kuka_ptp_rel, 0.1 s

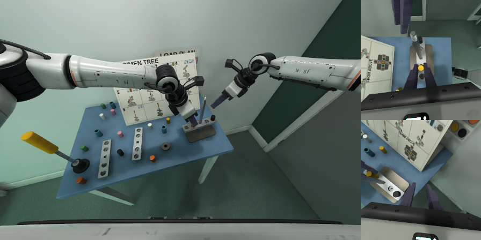R joints 97 41 -108 80 -75 53 -16, 610 -183 891, 27 33 -91, 77 -64 0, 36. L joints 97 17 -106 94 -89 52 13, 492 -58 890, 18 -37 -91, -90 -43 0, 19. Torso joints 342. Base. Head 0 50. Camera 147 0 1307, 64 0 -76, 0 -100 0

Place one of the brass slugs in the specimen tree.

L: PTP_REL {A1 -0.01, A2 -0.11, A3 -0.12, A4 -0.06, A5 -0.05, A6 0.13, A7 0.02}
L: GRIP(12.9)
